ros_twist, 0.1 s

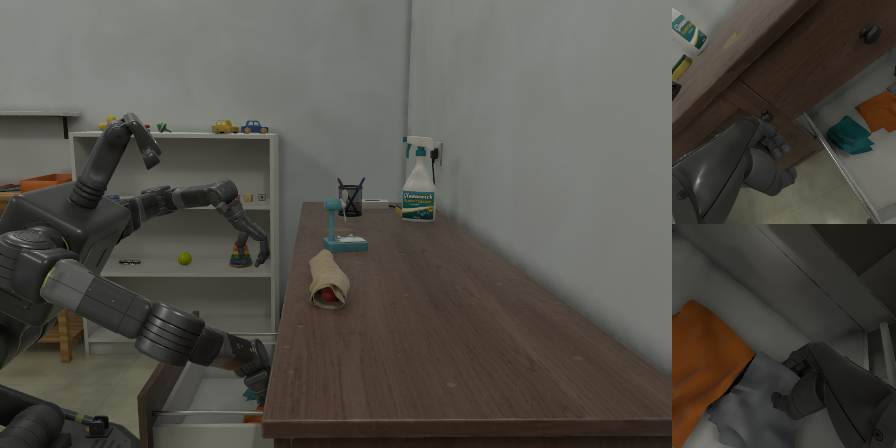R 618 -61 370, -19 0 -98, 98 0 -19, 23, tips 15 28 124, 21 65 125, 4 66 125, -12 66 121, -28 68 109. L 504 357 692, -10 -1 -99, -99 0 10, 22, tips 15 -28 124, 21 -66 125, 4 -66 125, -12 -66 122, -28 -67 110. Base. Camera 706 -1235 1108, 3 98 -18, 100 -3 1

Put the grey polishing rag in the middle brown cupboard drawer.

right_twist: {linear: {x: 0.019, y: 0.001, z: -0.002}, angular: {x: -0.01, y: -0.12, z: 0.00}}
right_gripper: {position: 0.023}
right_thumb: {thumb_x: 0.000, thumb_y: 0.000, thumb_z: 0.000}
right_index: {index_x: 0.000, index_y: 0.000, index_z: 0.000}
right_middle: {middle_x: 0.000, middle_y: 0.000, middle_z: 0.000}
right_ring: {ring_x: 0.000, ring_y: 0.000, ring_z: 0.000}
right_little: {little_x: 0.000, little_y: 0.000, little_z: 0.000}
left_twist: {linear: {x: 0.000, y: 0.000, z: 0.000}, angular: {x: 0.00, y: 0.00, z: 0.00}}
left_gripper: {position: 0.022}
left_thumb: {thumb_x: 0.000, thumb_y: 0.000, thumb_z: 0.000}
left_index: {index_x: 0.000, index_y: 0.000, index_z: 0.000}
left_middle: {middle_x: 0.000, middle_y: 0.000, middle_z: 0.000}
left_ring: {ring_x: 0.000, ring_y: 0.000, ring_z: 0.000}
left_little: {little_x: 0.000, little_y: 0.000, little_z: 0.000}
cmd_vel: {linear: {x: 0.000, y: 0.000}, angular: {z: 0.00}}
